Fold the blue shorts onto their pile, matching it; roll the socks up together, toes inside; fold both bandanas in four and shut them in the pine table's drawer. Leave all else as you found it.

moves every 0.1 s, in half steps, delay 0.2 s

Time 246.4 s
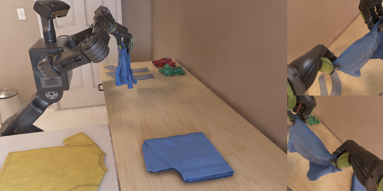C525 R468588584509600504590490543001t518533624i522551626m502548626r487547621l472549609e445562496 L460586628510600500401510504003t514468624i522451625m504450627r487452622l472451609e415573697

R462536496488502528500 L460532496502496531500e490476500
R484540501489502522500 L480536498501498525500e500496498
R502542502493502515500 L500540500501498516500
R514538503496500509500 L514540503500500510500
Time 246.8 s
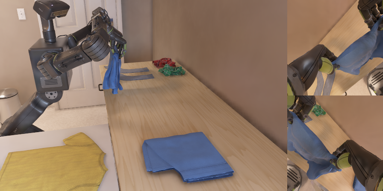C525 R457596583489599495591512541001t518533624i522551626m502548626r487547621l472549609e447562500 L448594627488599500401488501003t514468624i522451625m504450627r487452622l472451609e412568697

R520538504496500507500 L520540504500500508500
R522536504497500505500 L522538504499500506500
R523536505497500505500 L522536504499500506500
R527536506497500505500 L525536505501500506500
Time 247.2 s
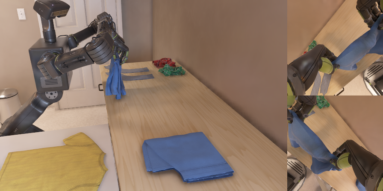C525 R460604583482598492590519540001t518533624i522551626m502548626r487547621l472549609e449566501 L451602627480598500402480500003t514468624i522451625m504450627r487452622l472451609e413572697

R531534507497500505500 L531536507501500506500
R533534507499500506500 L533536507501500506500
R535532507499500506500 L535532507499500504500
R533530507497500504500 L533530507499500504500
